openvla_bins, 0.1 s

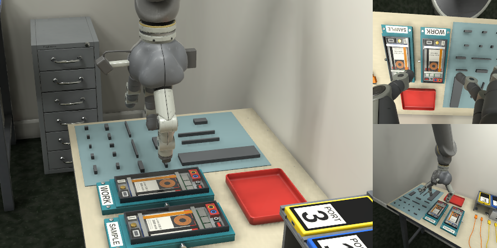R -49 16 1035, -1 90 44, -24 -43 87, 92, tips 0 -58 176, 30 122 159, 0 57 179, -30 125 157. Base. Camera 590, 1 -90 -44

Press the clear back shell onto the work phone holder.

117 123 127 128 128 128 152 128 128 128 128 128 128 128 128 128 128 128 128 128 128 128
